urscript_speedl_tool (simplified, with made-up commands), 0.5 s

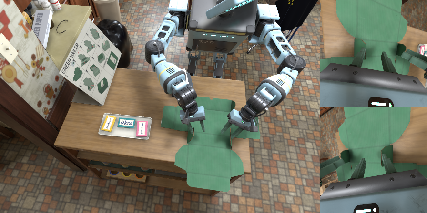R 166 931 425, 32 86 -39, -94 34 -1, 47. L 311 929 404, -43 86 -29, -89 -35 28, 46. Base. Camera 1879, -1 86 52, 100 2 0

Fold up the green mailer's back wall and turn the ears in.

right: speedl(in_tool([-0.024, -0.017, 0.072, 0.08, 0.00, 0.00]), a=5)
right: rq_move(143)
left: speedl(in_tool([-0.023, 0.017, 0.072, -0.07, 0.00, 0.01]), a=5)
left: rq_move(143)
set_base([-0.001, 0.000, 0.000])
